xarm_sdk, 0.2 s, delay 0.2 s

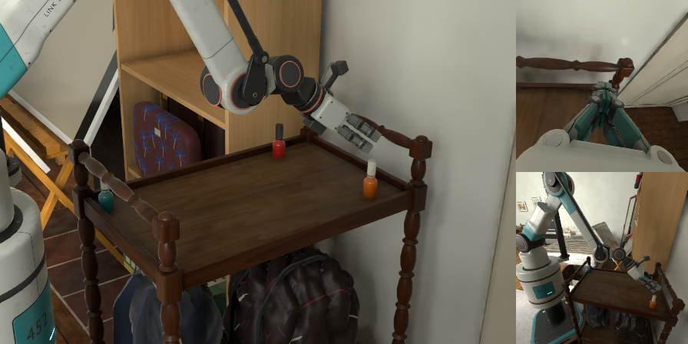R 611 542 821, 67 41 -62, 53 -85 0, 0. Camera 637 -890 1420, -15 89 -43, 98 18 1
arm.set_servo_cartesian([610.6, 542.1, 821.2, 179.9, -51.8, 31.8])
arm.set_gripper_position(0)

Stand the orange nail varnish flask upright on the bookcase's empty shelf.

arm.set_servo_cartesian([610.3, 542.6, 820.4, 179.8, -52.2, 31.9])
arm.set_gripper_position(387)
